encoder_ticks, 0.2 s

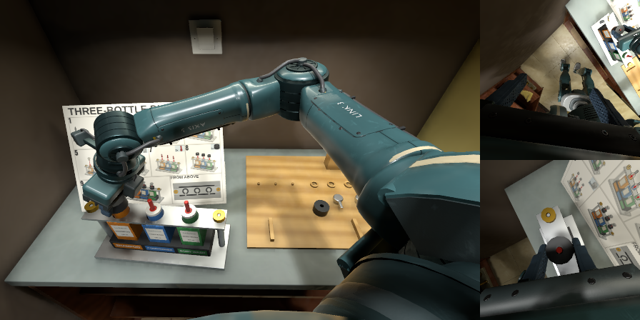R joints 90 25 -96 101 -109 64 -139, 501 -4 164, 34 26 -90, 63 -77 1, 42. L joints -10 141 48 90 -36 110 -142, 331 253 542, 0 0 -100, 0 -100 0, 110. Torso joints 463. Base. Head -35 41. Camera 98 -48 549, 61 -43 -66, -58 -82 0
3068,2335,953,3199,812,2780,471,42,1934,3648,2595,3075,1643,3302,433,110,463,0,0,2048,1648,2518

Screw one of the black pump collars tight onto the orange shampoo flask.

3066,2329,950,3193,814,2781,470,33,1933,3649,2595,3074,1643,3302,433,110,463,0,0,2048,1649,2517
